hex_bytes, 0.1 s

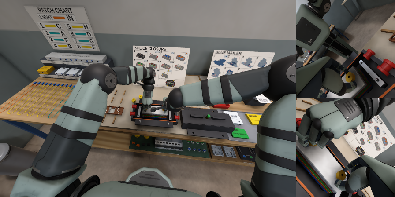R 98 485 339, 0 100 0, 6 0 100, 16, tips 14 20 104, 12 60 106, 6 37 54, -9 35 47. L -14 486 350, 1 100 0, 6 0 100, 16, tips 14 -19 104, 12 -59 105, 6 -37 53, -8 -35 47. Base. Head 6 49. Camera 584, 0 75 66, 100 0 0

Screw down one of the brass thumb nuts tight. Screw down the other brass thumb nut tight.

7FE8008068037FE604BFB80080080080080080080080080080D7FC8058098038007FF8015F9C3A80080080080080080080080D83380080D826800800800800800
